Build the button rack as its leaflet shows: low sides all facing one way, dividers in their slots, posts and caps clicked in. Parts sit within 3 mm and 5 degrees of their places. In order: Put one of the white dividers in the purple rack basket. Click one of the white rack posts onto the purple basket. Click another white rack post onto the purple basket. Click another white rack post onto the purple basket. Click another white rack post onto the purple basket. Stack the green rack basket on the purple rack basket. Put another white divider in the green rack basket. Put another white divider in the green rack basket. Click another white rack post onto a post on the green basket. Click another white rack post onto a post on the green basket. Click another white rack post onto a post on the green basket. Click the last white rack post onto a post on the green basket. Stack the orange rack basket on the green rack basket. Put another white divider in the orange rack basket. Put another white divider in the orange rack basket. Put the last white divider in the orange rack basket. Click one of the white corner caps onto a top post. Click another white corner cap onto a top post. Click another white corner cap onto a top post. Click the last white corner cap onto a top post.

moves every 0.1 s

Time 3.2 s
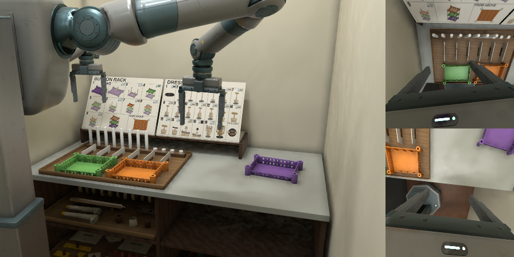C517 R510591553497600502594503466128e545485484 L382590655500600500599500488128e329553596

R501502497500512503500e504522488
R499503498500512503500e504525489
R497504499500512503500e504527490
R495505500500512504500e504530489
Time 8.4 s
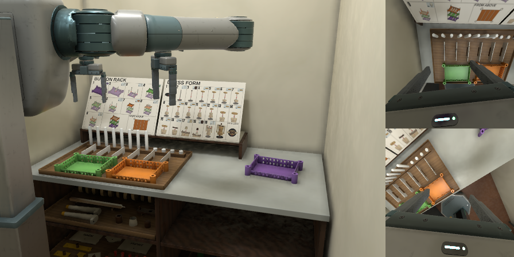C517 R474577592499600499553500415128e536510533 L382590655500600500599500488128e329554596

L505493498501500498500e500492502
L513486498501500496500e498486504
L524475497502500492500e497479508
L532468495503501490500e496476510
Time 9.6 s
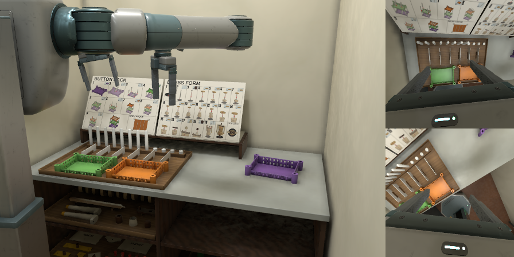C517 R474577592499600499553500415128e536509534 L400574652518598506598483486128e325542601

hold
hold
L498498499
L498496502503499500500
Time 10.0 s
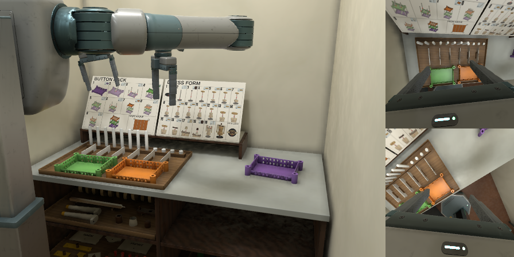C517 R474577592499600499553500415128e536509533 L400574653518598506598483486128e326542601

L497494507506498500500e496493503
L496491513510496501500e491489504
L493486520514495501500e486483506
L488482526518494501500e481480506
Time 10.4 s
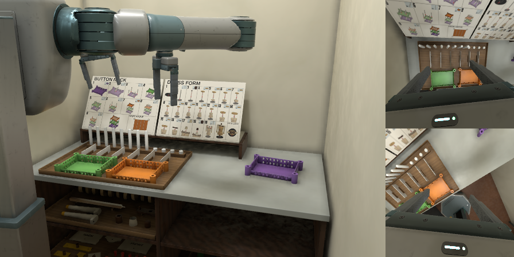C517 R475577591499600499553500415128e536509533 L401572654517598512598484487128e324540601

L497502499500500499500 B500500500
hold
hold
hold
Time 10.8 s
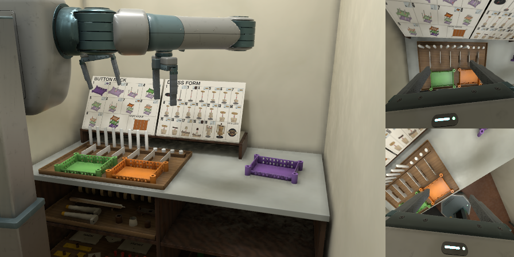C517 R475577591499600499553500415128e536509534 L402572654518598513598484487128e324540601

hold
L497499500
Le509504498
hold
Le511507497
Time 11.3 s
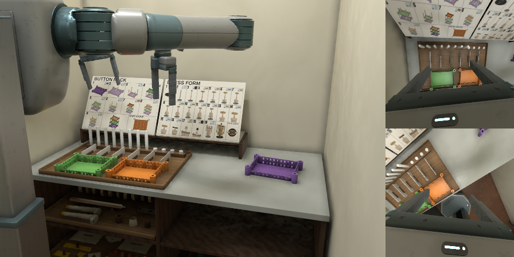C517 R474577592500600499553500415128e536509534 L401572654518598512598484487128e325541601

Le503499500
hold
hold
B503494500
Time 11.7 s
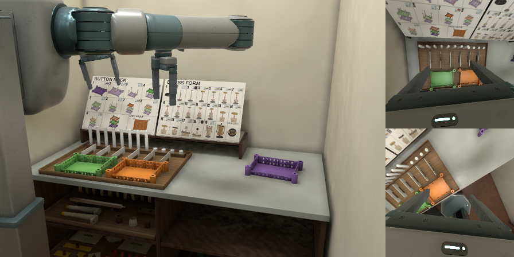C517 R475577592499600499553500415128e536509533 L401572654518598512598484487128e326541601

B509482500
B517468500
B522458500
B524454500
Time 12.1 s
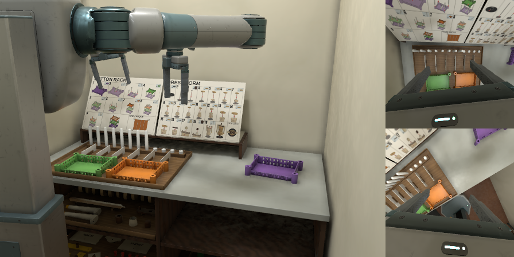C517 R489577597500600499553500415128e548509538 L415572660518598512598483487128e338541605

B523457500
B518467500
B510482500
hold
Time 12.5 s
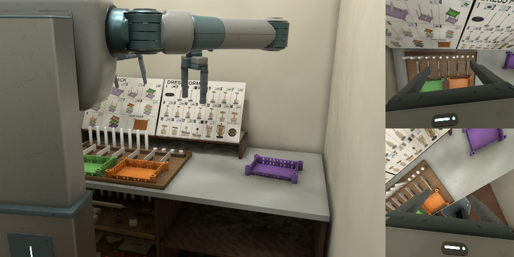C517 R503577602499600499553500415128e563509544 L430573665517598512598484487128e352542611

hold
hold
hold
hold
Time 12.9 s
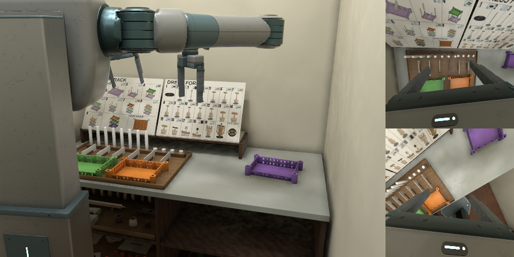C517 R500577602500600499553500415128e563509544 L427572664518598512598484487128e352541611

hold
hold
hold
hold
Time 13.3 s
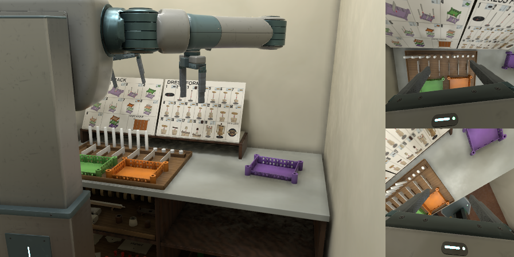C517 R501577602499600499553500415128e563509544 L428572665518598512598484487128e352541611

hold
hold
hold
hold
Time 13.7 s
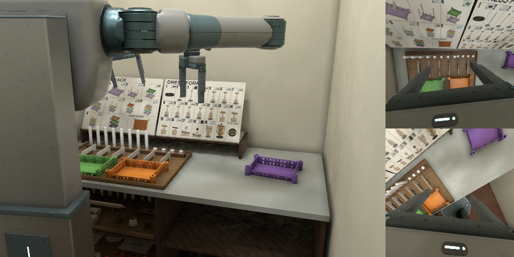C517 R501577602499600499553500415128e563509544 L428572665518598512598484487128e352541611

L499498499
L500495502503499499500
L504490507506497497500e498495502
L510483512511494495500e495492503
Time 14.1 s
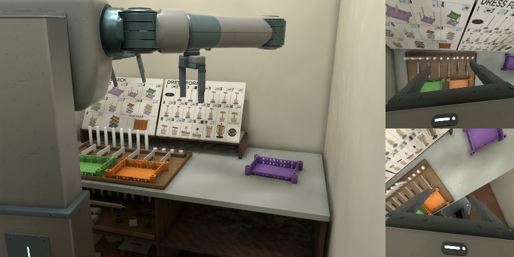C517 R501577602499600499553500415128e563509544 L429571666519597516598483488128e352541611

L515474518515492492500e491488504
L519465522519490489500e487486504
L521454524523490485500e482480506
L522444524525491481500e476476506
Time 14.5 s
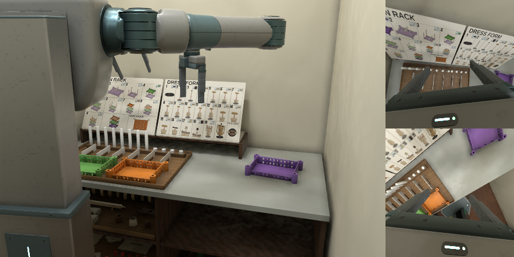C517 R501577602499600499553500415128e563509544 L435559674527588540596473494128e348536613

L521433521527493478500e469472506
L519425515527495475500e464468505
L516418506527499473500e457464503
L514416494525503472500e452462500
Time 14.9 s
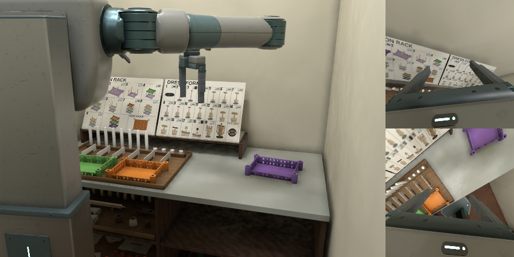C517 R501577602499600499553500415128e563509544 L441538679542565563588453489128e337526614

L512419479522508472500e450460497
L511426464518513473500e451460494
L509435450514517475500e451462491
L499500500500501499500
